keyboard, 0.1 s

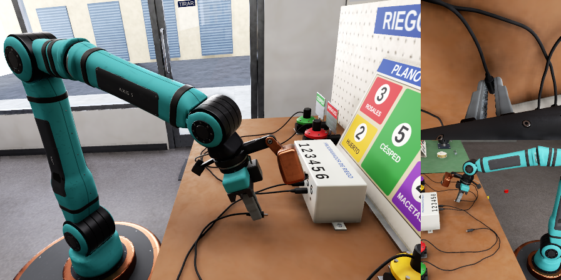R 69 387 480, 33 94 -5, 15 1 99, 12. Camera 425, -3 40 92, 100 8 0

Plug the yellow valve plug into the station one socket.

> d10 r4 w19 q1 x12
